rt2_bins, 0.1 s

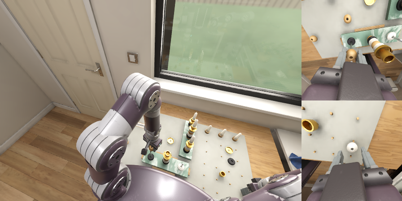R 270 -459 67, -1 1 -100, 34 -94 -1, 58. L 295 108 175, 0 0 -100, -33 -94 0, 34. Base. Camera 17 23 900, 64 22 -74, 32 -95 0

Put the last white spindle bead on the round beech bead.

0 128 128 120 128 128 128 99 126 129 126 128 128 128 254 128 128 128
